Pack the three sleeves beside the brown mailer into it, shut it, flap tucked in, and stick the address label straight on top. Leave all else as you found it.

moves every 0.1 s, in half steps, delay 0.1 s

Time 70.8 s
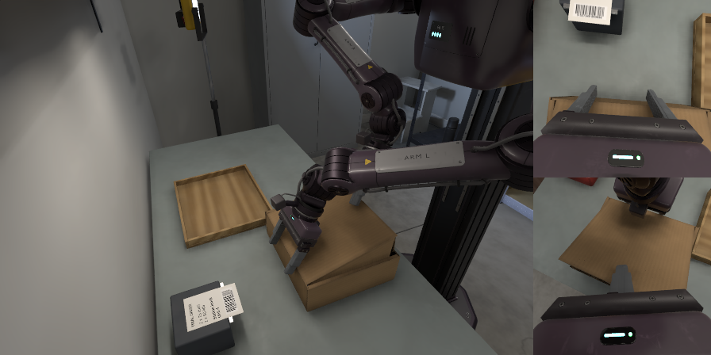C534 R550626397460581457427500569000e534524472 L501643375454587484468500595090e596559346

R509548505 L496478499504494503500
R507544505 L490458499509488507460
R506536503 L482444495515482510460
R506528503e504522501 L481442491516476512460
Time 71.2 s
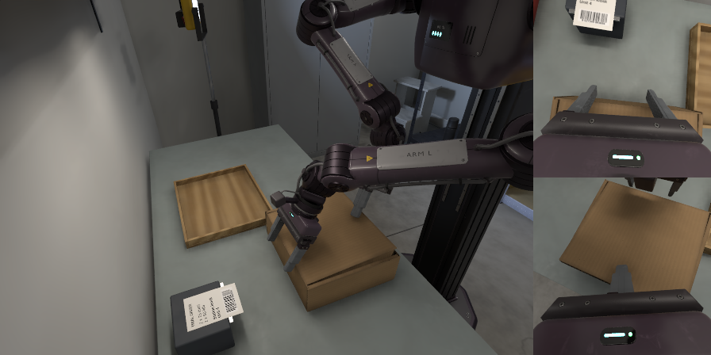C534 R551636398460581457427500569000e536529469 L499637375452586485462495592090e597558344

R504516503e501522510 L484460486518474513460
R502502502e498514514 L486484484518474513469
R502482502e494498515 L486494482518474515500
R498462502 L487494480518474515500
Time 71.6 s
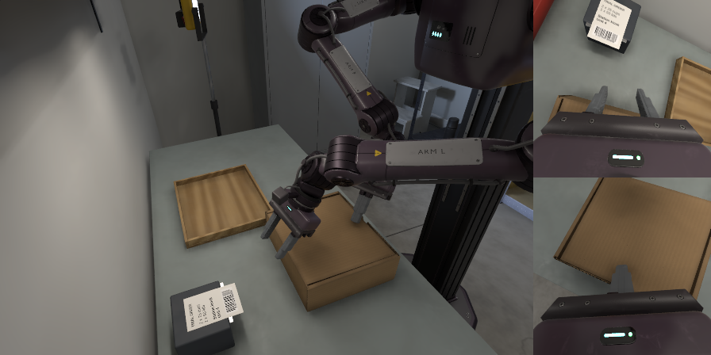C534 R552639398460581457427500569000e535532472 L495631371447584487446478581044e601559342

R487452504500498500500 L491496480518474515500
R472454510502494500500 L489494480518474515500
R449468517502492498500 L489496480520474513500
R428482520500488498500e482470566 L488496482520474513500
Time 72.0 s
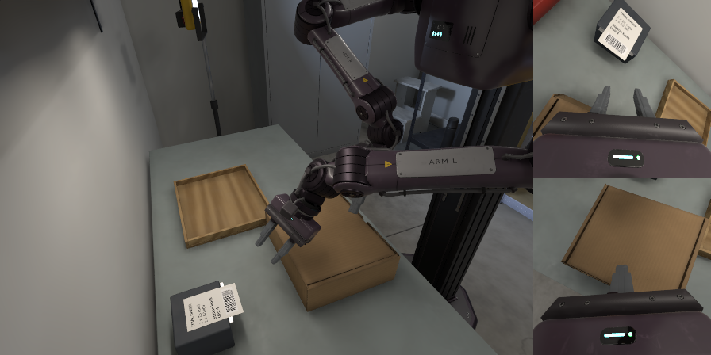C534 R547629399461581457425499566000e532524478 L493630366440579488434461564042e604561341

R416488522500486498500e485494589 L488496482518474515500
R411490526502484498500e492502586 L488494482518474515500
R413490526502484498500e496494566 L491494480518474515500
R422490521500486500500e499492550 L491496478518474515500
